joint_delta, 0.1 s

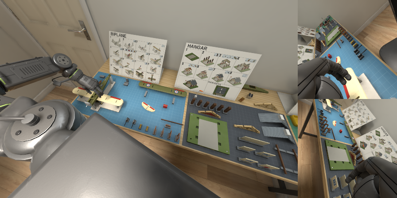R joints 80 114 -86 113 126 -68 -70, 299 -448 1044, 0 0 -100, 50 86 0, 28, tips 12 12 105, 13 67 105, 5 37 62, -9 34 55, -18 33 50. L joints 89 115 -109 104 124 -69 -97, 251 481 946, 2 1 -100, -28 96 1, 50, tips 13 -8 105, 20 -71 106, 6 -70 105, -8 -34 55, -18 -33 50. Torso joints 772. Base. Head 32 56. Camera 110 38 1430, 47 30 -83, 54 -84 0

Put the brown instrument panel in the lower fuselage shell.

R500500501501499500501501t500500500i500500500m500500500r500500500l500500500 L500499499498501499498501t500500500i500500500m500500500r500500499l500500500 B500501506
